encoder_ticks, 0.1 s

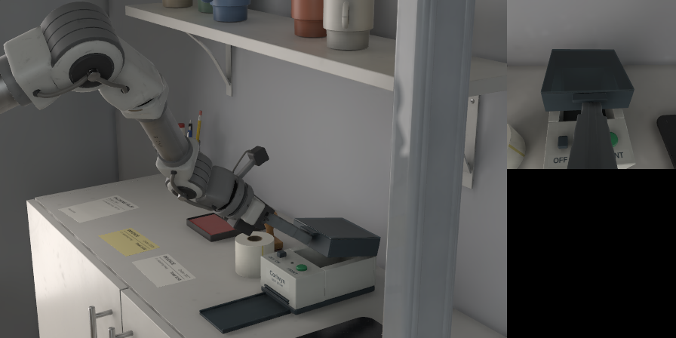R joints 116 59 38 98 35 -37 125, -1 -703 975, -12 -81 -57, -99 14 0, 0. Torso joints 377. Camera -1090 57 1532, 81 -49 -31, -52 -85 -1
3372,2724,2479,3160,2445,1629,3474,0,377

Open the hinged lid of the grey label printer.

3352,2693,2465,3122,2505,1670,3435,0,377
